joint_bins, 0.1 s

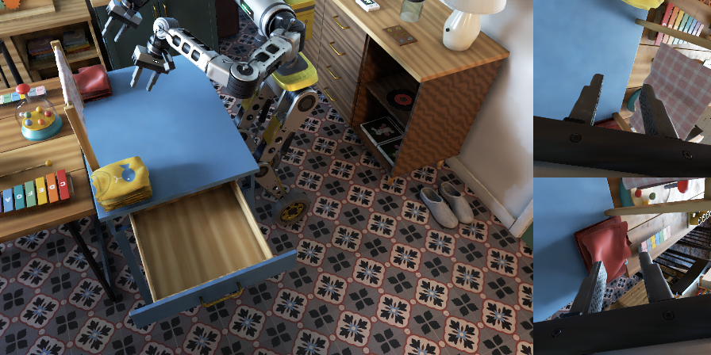R joints 103 48 -96 106 -119 71 -24, 570 -202 1047, 68 -3 -74, 73 -3 68, 39. L joints 93 38 -78 102 66 -87 -30, 547 142 1055, 54 -2 -84, 84 -3 54, 42. Torso joints 393. Base. Camera 680 1362 1949, -28 -59 -76, -90 43 0

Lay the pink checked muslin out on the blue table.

130 120 130 120 130 130 126 97 129 125 129 119 125 132 123 98 128 128 128 128
